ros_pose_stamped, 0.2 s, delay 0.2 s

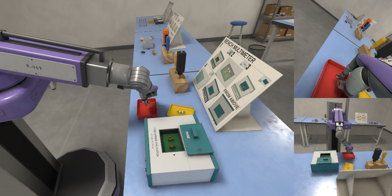R 577 -28 60, 0 0 -100, 43 90 0, 0, tips 15 40 122, 17 58 122, 7 32 70, -8 29 64, -17 31 56. Camera 485 -587 517, 13 78 -61, 97 -22 -7
pose: {position: {x: 0.5766, y: -0.0282, z: 0.0598}, orientation: {x: -0.223, y: -0.975, z: -0.001, w: 0.002}}
gripper: {position: 0.0000}
thumb: {thumb_x: 0.0152, thumb_y: 0.0399, thumb_z: 0.1218}
index: {index_x: 0.0168, index_y: 0.0583, index_z: 0.1216}
middle: {middle_x: 0.0066, middle_y: 0.0322, middle_z: 0.0705}
ring: {ring_x: -0.0077, ring_y: 0.0290, ring_z: 0.0641}
little: {little_x: -0.0168, little_y: 0.0311, little_z: 0.0565}

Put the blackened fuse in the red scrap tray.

pose: {position: {x: 0.5757, y: -0.0285, z: 0.0278}, orientation: {x: -0.219, y: -0.976, z: 0.000, w: 0.002}}
thumb: {thumb_x: 0.0202, thumb_y: 0.0609, thumb_z: 0.1118}
index: {index_x: 0.0189, index_y: 0.0435, index_z: 0.1166}
middle: {middle_x: 0.0066, middle_y: 0.0321, middle_z: 0.0702}
ring: {ring_x: -0.0080, ring_y: 0.0289, ring_z: 0.0632}
little: {little_x: -0.0162, little_y: 0.0306, little_z: 0.0579}
